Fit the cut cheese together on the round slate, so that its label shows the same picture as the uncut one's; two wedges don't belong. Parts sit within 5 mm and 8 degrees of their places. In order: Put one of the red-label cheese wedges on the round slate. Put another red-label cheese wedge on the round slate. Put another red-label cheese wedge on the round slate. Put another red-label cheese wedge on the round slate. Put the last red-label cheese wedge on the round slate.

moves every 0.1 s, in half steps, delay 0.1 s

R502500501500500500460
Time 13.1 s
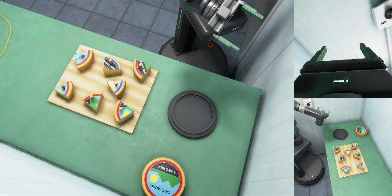C568 R581656369579507439558461571110e579590461

R493502503500502500460
R482506505503506499460
R458516509504512505500
R434526514503518514500
R414534518505518529460
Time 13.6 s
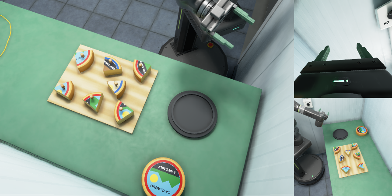C568 R574658370575510434564462567078e579590461

R403540520506516549462
R395542522506514561500
R392542523508510565500
R392544523512504565500
R392542523514502566500
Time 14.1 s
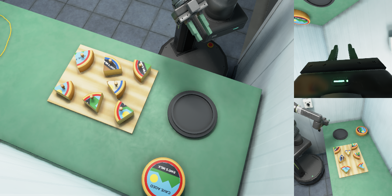C568 R546670376552546428582495556032e579590464

R392542523515498565500
R391542524519494562500
R389542523520492561500
R389542523521488559500
R391542524522484557500
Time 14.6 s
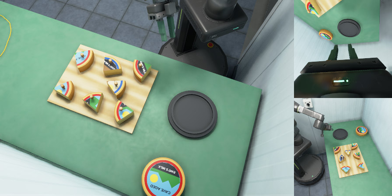C568 R515682383519578440571531563032e575590462

R391540524525482557500
R393540526527480554500
R392538523528478552500
R392538523528474549500
R394538524530472546500
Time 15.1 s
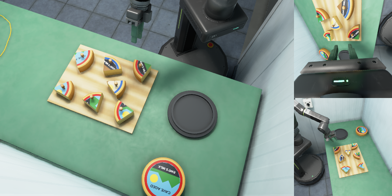C568 R485693390486591461538541583032e566593453

R394538524531472544500
R394538524532470542500
R397538523533468541500
R397540519533466538500
R404546516530468531500
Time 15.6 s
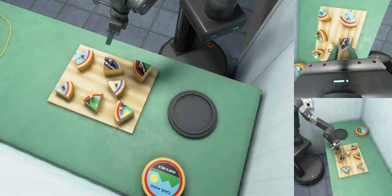C568 R456704397460589480498521598032e551601444

R413550513525474524500
R429548506519482515500
R450546501512490508500
R469536496507494504500
R484524499
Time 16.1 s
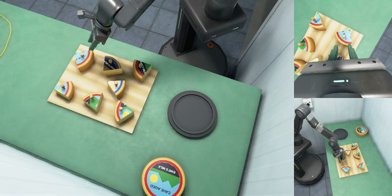C568 R436717399450586488479501598032e535612436

R493510500
R498504499
hold
hold
hold
hold
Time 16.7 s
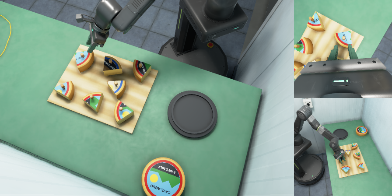C568 R434720399449585488478500598032e532614434

hold
R504498501
R504496501
hold
R502498501
hold
R502498501500500500497
R497504501
R488512500
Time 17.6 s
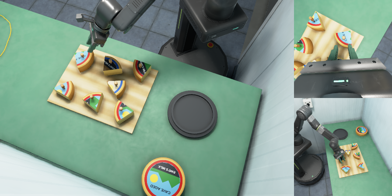C568 R434720399449586488478500598032e532615434

R473526497
R460542495500502500497
R458550494
R467548495500500500497
R479534496
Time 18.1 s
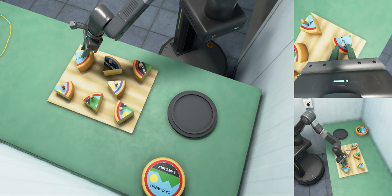C568 R425730398450586489479500598023e524622431

R488520497
R496510499
hold
hold
R503500499499500502497
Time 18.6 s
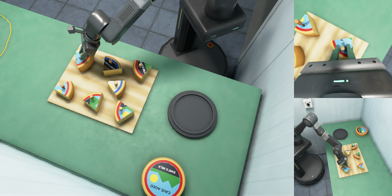C568 R422734398450586489479500598023e520627430

hold
R502498501502500501500
R502498501503500499497
R503498499500500500500
R503498499500500500497
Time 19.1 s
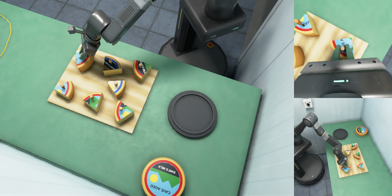C568 R422734397449586489479500598018e520627429

R502498501500500500500
R500498500500500500497
hold
hold
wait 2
R502486501
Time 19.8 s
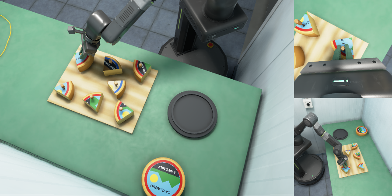C568 R422734397450586489479500598014e520627429

R502470501
R503442499
R507418500
R520406494499498502500
R539410487499494502500
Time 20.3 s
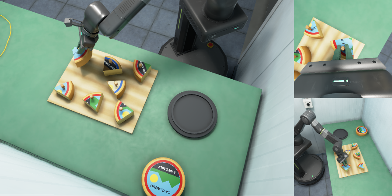C568 R423721397449586489479500598013e524622432

R566430476500484500500
R583454468500472500500
R589476465500466500500
R589490465500464500497
R590496468500464500500
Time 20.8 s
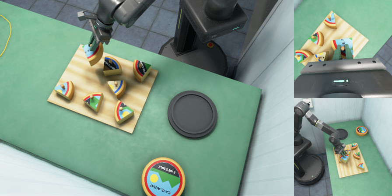C568 R443707389453585478457500591013e540609436

R591498466500464500500
R591498466500462500500
R591498466500462500500
R590498468500464500500
R590498468500464500500
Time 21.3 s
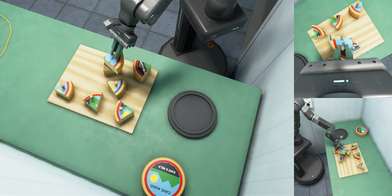C568 R470707379465585462427500568013e554601440

R591498466500464500500
R591498466500462500500
R591498466500462500500
R590498468501464498500
R592498469500464500500
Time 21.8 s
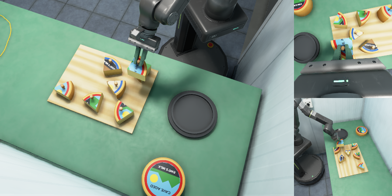C568 R492707370478585453409500541013e562598441

R592498469500462500500
R591498466500462500500
R591498466500464500500
R592498469500464500500
R591498471501462498500
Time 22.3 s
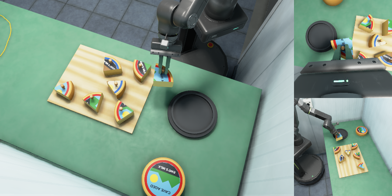C568 R517707361495586448400499508013e569596442

R589500470500462500500
R590502468498464499500
R590504468498468499500
R585506472500472500500
R572508478500480500500
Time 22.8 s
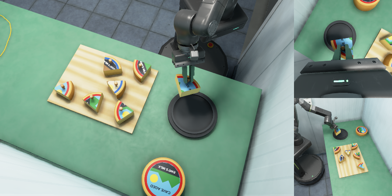C568 R541708352513585450403499475013e574596439

R557508482500490500500
R536506488
R520504494
R510500499
hold
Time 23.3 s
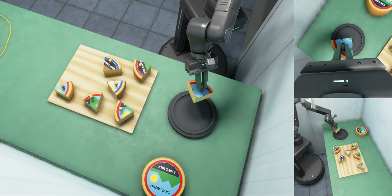C568 R552711348516586451405500468013e577596436

R502496501498498499500
R501498503
R501498503500500500500
hold
hold
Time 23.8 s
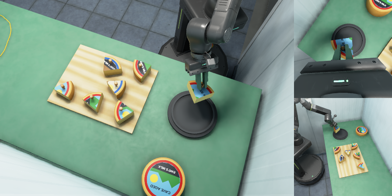C568 R552711348517586451405500468013e577596436

hold
hold
R502496504
hold
hold
R501498503
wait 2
R506504502
R512516500
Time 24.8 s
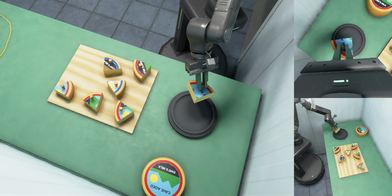C568 R552711348517586451405500468013e577596436

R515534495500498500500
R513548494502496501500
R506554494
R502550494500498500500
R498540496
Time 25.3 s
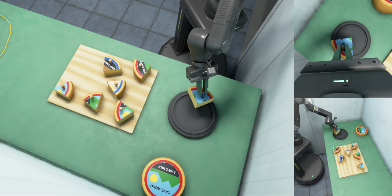C568 R555723346517586452406500466013e576600428

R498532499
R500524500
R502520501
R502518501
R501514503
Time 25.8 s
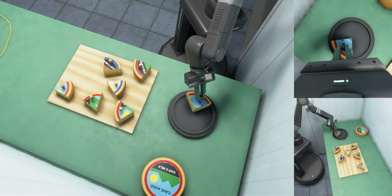C568 R555731345518586452406500465013e573604421

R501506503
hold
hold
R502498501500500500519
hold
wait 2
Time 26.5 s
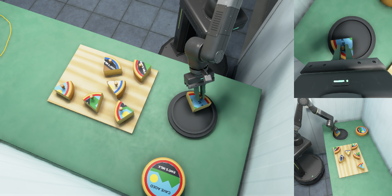C568 R555733345518586452406500465031e572605419

hold
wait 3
R498486506
R496470509
R486448517
R471436522500502500500
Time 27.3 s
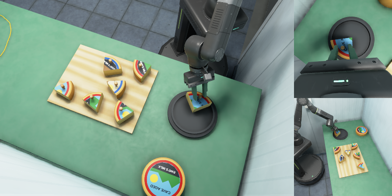C568 R554729346518586452406500465032e573602425

R439446517499510502500
R409466512499516502500
R392484508498520499500
R389494506498524499500
R387500505500526500500
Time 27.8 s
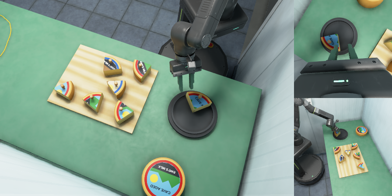C568 R535718350512586450403500476032e568600430

R387500505499524502500
R387500505499524502500
R390500504497524501500
R390500504497524501500
R387500505499524502500
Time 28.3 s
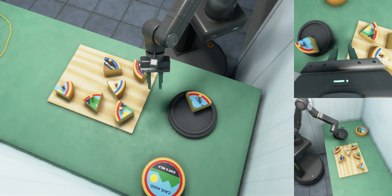C568 R500719351500585447400500501032e552607427

R387500505499524502500
R388500503499526502500
R390498504500526500500
R390498504499524502500
R391500506497522501500
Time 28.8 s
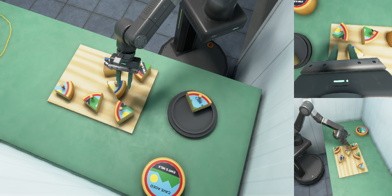C568 R469719352487585449403500524032e539616424

R400500504497520501500
R417500503499514502500
R437498505499508502500
R460498503
R477498502
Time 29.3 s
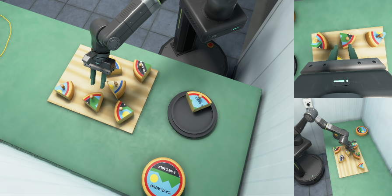C568 R445720353480584450407500537032e528625423

R490498501
R497498501
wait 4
R503498499
hold
R503498499
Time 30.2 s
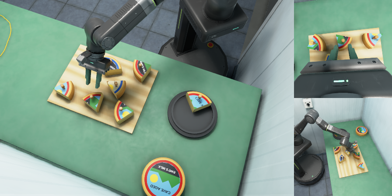C568 R443719353480584449407500537032e527625423

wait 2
R501508496500502500497
R498520489
R493536478
R488548471
R490550472500500500497
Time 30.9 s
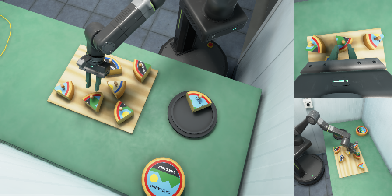C568 R442726349480584450407500538029e524632418

R492542476
R495526482499500502497
R499516490
R499504497
hold
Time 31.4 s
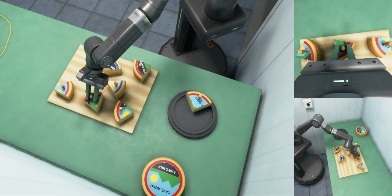C568 R439734344480584450407500538023e522637415

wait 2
R503498502500500500497
hold
R502498501
hold
R502500501500500500497
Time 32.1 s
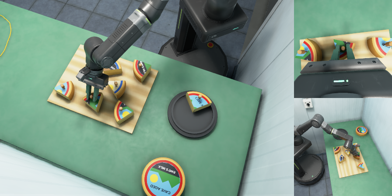C568 R439734344480584450407500538020e522638415

hold
R502498501500500500497
hold
R502498501500500500497
hold
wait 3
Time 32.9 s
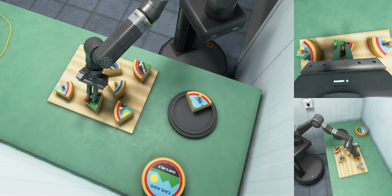C568 R439734344480584450407500538013e522638415

hold
R502486501
R502470501
R502440501
R504418501
R521406501500498500500
R542410501500494500500
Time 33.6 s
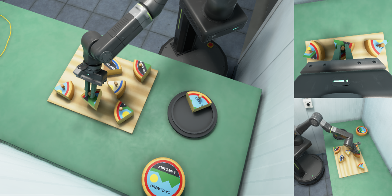C568 R440723344480584450407500538013e524633417

R569430500500488500500
R592454498500484500500
R606476498500480500500
R610490500500478500500
R610496500500480500500
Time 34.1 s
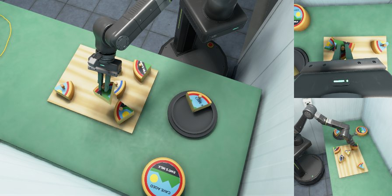C568 R460708343486584448403500526013e538617422

R610496500500480500500
R610498500500478500500
R610498500500478500500
R610498500500480500500
R610498500500480500500
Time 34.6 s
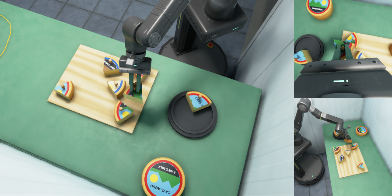C568 R490707343496584446400500506013e552607426

R610498500500478500500
R609500502501478498500
R603504500501480498500
R594506499498484499500
R578508501498488499500
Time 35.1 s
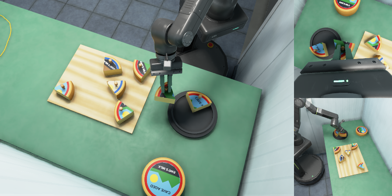C568 R520708342507584447401500487013e564601430

R560508503500492500500
R539508502
R522504503
R511500502
hold
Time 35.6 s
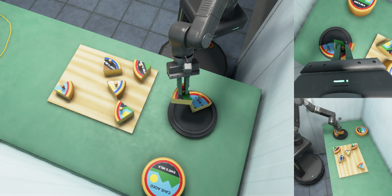C568 R534711342510584447402500481013e570600430

R502498501
hold
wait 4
R499498504
hold
hold
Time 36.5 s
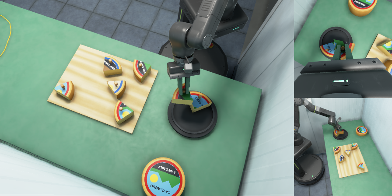C568 R534711342510584447402500481013e570600430

hold
R507506504
R512516503
R516534501
R516550501500502500500
R514554500
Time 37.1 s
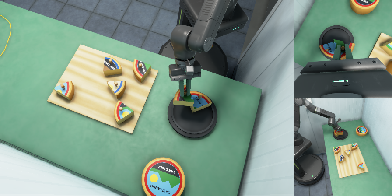C568 R536717342510584447402500481013e570601428

R511548498
R508540498
R504534501
R503526502
R502520501
